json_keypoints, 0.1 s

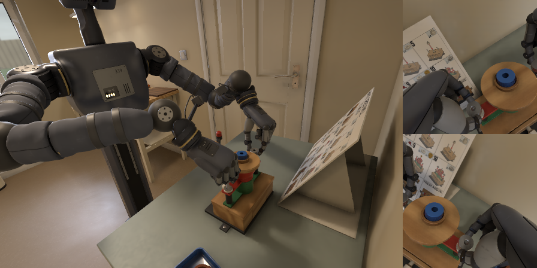R 618 17 159, -6 25 -97, 98 21 0, 12, tips 15 26 125, 15 62 125, 7 45 63, -10 43 56, -22 42 51. L 606 170 160, -2 -25 -97, -100 7 0, 12, tips 15 -26 124, 16 -62 126, 7 -45 63, -10 -43 56, -22 -42 51. Camera 884 -278 483, -68 59 -43, 70 70 -13
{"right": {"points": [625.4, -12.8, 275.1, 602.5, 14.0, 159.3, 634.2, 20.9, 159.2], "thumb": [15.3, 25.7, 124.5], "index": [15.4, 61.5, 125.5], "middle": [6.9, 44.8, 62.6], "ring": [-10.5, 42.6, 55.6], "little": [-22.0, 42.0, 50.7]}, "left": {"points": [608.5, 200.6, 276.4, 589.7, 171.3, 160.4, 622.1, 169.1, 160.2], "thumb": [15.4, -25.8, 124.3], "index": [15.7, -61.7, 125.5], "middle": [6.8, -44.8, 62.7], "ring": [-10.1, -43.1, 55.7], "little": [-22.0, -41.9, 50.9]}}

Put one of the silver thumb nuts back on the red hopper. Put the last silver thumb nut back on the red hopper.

{"right": {"points": [626.5, -12.6, 272.9, 609.8, 15.6, 157.1, 629.3, 19.8, 157.0], "thumb": [16.8, 38.8, 121.5], "index": [16.7, 48.9, 121.7], "middle": [6.8, 44.9, 62.6], "ring": [-10.7, 42.9, 55.3], "little": [-21.6, 42.0, 50.7]}, "left": {"points": [609.7, 200.8, 275.2, 597.1, 171.1, 159.2, 617.0, 169.7, 159.1], "thumb": [15.9, -38.4, 121.4], "index": [17.4, -49.7, 121.8], "middle": [6.7, -44.9, 62.7], "ring": [-10.2, -43.3, 55.5], "little": [-21.7, -41.8, 50.8]}}
